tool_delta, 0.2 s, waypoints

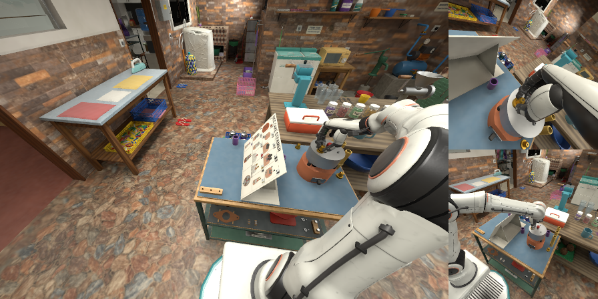R 476 496 518, 0 100 5, -20 -4 98, 8, tips 21 49 176, 34 81 178, 8 76 177, -15 61 80, -31 60 72. Base. Camera 730, 0 70 71, 100 0 0

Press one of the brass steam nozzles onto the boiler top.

R500499499500500500492t503520493i496487495m500491495r500500500l501500500 B500500500
